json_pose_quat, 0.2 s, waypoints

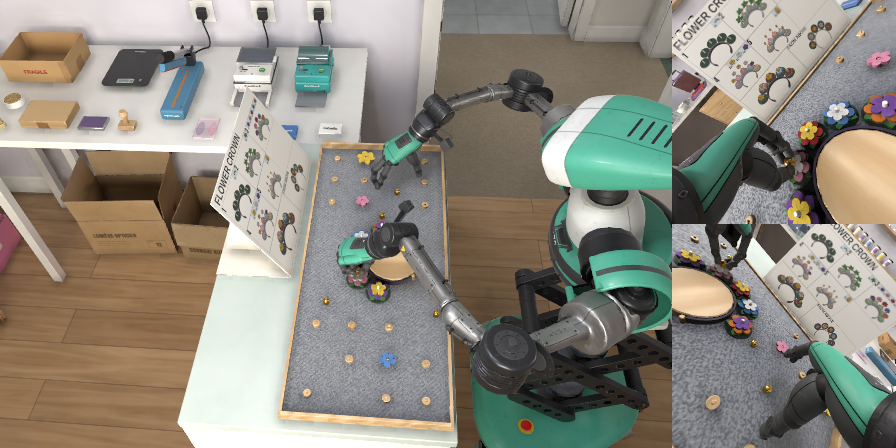R 506 -235 64, 0 0 -100, 93 36 0, 96, tips 15 -12 123, 23 106 124, 6 106 125, -10 40 66, -21 39 60. L 595 59 53, 0 0 -100, -95 32 0, 7, tips 14 -33 125, 23 -55 126, 6 -54 125, -10 -43 56, -22 -41 51. Base. Camera 515 883 1190, 10 -64 -76, -99 -9 -5
{"right": {"position": [0.506, -0.235, 0.064], "rotation": [0.000, 0.566, 0.824, 0.003], "gripper": 0.096, "thumb": [0.015, -0.012, 0.123], "index": [0.023, 0.106, 0.124], "middle": [0.006, 0.106, 0.125], "ring": [-0.010, 0.040, 0.066], "little": [-0.021, 0.039, 0.060]}, "left": {"position": [0.595, 0.059, 0.053], "rotation": [0.000, -0.581, 0.814, -0.002], "gripper": 0.007, "thumb": [0.014, -0.033, 0.125], "index": [0.023, -0.055, 0.126], "middle": [0.006, -0.054, 0.125], "ring": [-0.010, -0.043, 0.056], "little": [-0.022, -0.041, 0.051]}, "base": [0.000, 0.000, 0.000]}

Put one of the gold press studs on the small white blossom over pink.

{"left": {"position": [0.594, 0.059, 0.049], "rotation": [0.000, -0.581, 0.814, -0.001], "gripper": 0.000, "thumb": [0.017, -0.043, 0.122], "index": [0.022, -0.049, 0.123], "middle": [0.006, -0.052, 0.124], "little": [-0.021, -0.041, 0.051]}}
